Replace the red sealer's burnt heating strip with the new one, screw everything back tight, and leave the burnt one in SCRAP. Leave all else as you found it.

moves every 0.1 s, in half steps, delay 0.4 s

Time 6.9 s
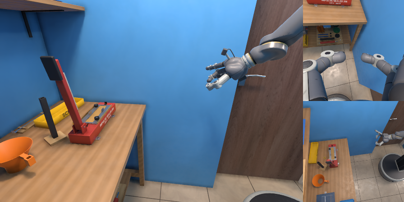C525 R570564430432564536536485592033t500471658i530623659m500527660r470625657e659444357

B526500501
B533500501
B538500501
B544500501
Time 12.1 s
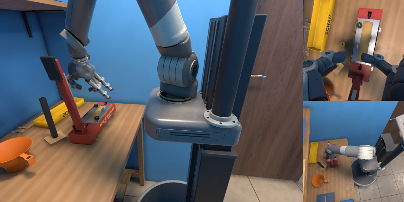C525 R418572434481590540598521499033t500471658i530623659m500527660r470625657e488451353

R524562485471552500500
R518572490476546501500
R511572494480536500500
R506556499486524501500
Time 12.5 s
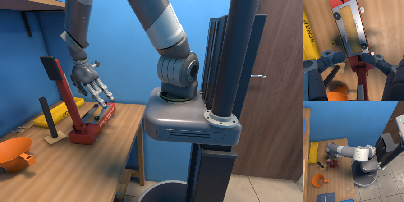C525 R425581429496598522585515450033t500471658i530623659m500527660r470625657e481454355

R502534502492512502500
R502514500496504501500
hold
R500500500
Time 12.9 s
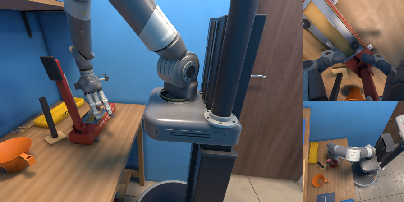C525 R429594426500600506564504423033t500471658i530623659m500527660r470625657e468461361

hold
Ri500502498
R500510500t500502499i500501499m500496499r500498502
R502522500t500500499i500502498m500499500r500500501
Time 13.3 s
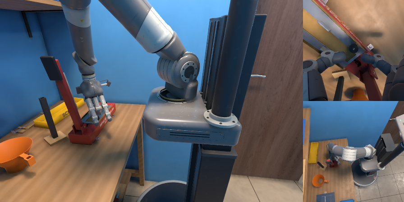C525 R429601425500600500557500418033t500471658i530623659m500527660r470625657e464463363

R502530500t500503499i500501499m500496499r500498502
R500530500t500503500i500503497m500498501r500501499
R500526500t500504500i500503497m500496500r500501499
R500520500t500504500m500496500
Rt500504500m500495500
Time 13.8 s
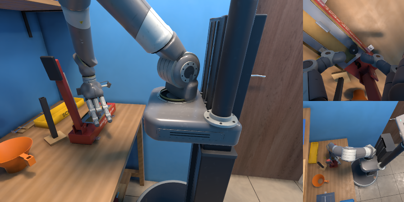C525 R429603425500600500557500418030t500471658i530622660m500525660r470624657e462464364

Rm500500501
Rt500502499i500503497m500495498r500501499
Rt500509495i500500499m500483491r500498502
R500502500500496500500t500515491i500496503m500473484r500494505
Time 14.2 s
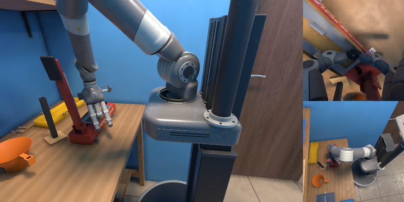C525 R429609425500600500557500418025t500474658i530621660m500522660r470623658e459468365

R500500502500476500500i500493505m500476485r500491507
R500500502500450500500i500494504m500476487r500491507
R500500502500426500500t500513493i500496503m500478488r500493505e517474544
R501500504500412500500t500512494m500479489r500497502
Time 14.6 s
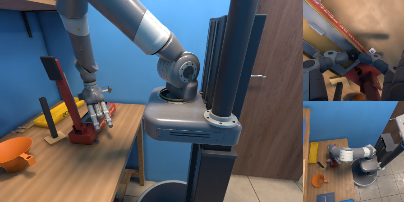C525 R429609425500600500557500418020t500477658i530620661m500520659r470622659e459468365

R501500504500406500500t500511494i500501499m500481490
R501502504500404500500t500510495m500482491r500501499
R499502504500404500500m500483492
R499502504498404500500t500507497m500487494r500502499
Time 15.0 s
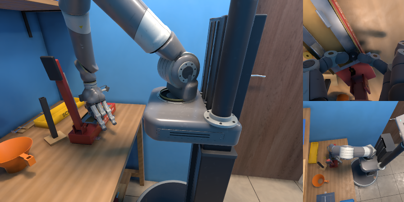C525 R430609425500600500582500443019t500477657i530607671m500519659r470609669e461464370

R499502504498404500500t500502499i500503498m500495498r500502499
R499502504500412500500t500499500m500501500
R499502504500450500500t500498500m500502500
R498502502500496500500t500497500m500503500
